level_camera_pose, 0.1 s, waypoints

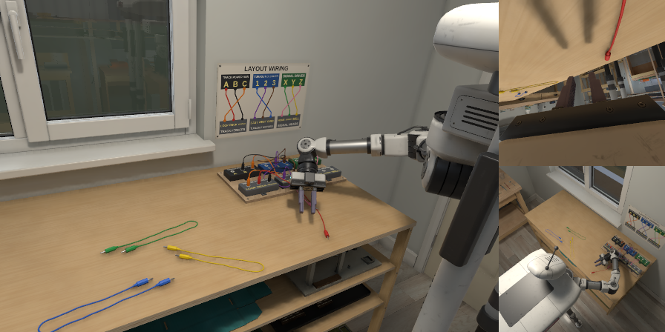R 226 555 914, -3 64 -77, 100 0 -4, 26. Base. Camera 616, 3 41 91, 100 -7 0
R556639478497564423600500496026 B500500500

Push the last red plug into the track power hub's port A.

R563640474
